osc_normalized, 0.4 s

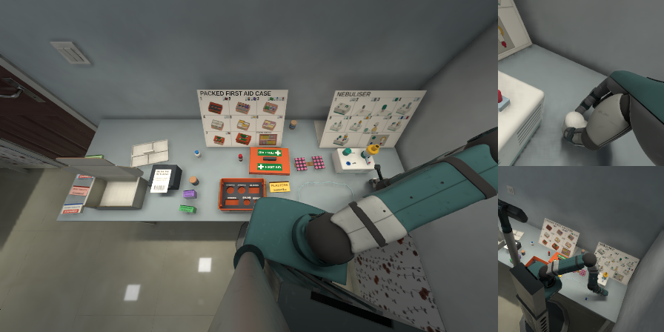R 437 -341 32, 38 11 -92, 28 -96 0, 13, tips 15 27 124, 15 66 125, 7 44 63. Base. Camera -4 190 822, 39 12 -92, 29 -96 0

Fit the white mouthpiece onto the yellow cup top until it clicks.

[0.002, -0.001, 0.029, -0.006, 0.008, 0.002, 1.00, -0.006, 0.004, 0.001, 0.000, 0.000, 0.000, 0.000, 0.000, 0.000, 0.000, 0.000, 0.000]
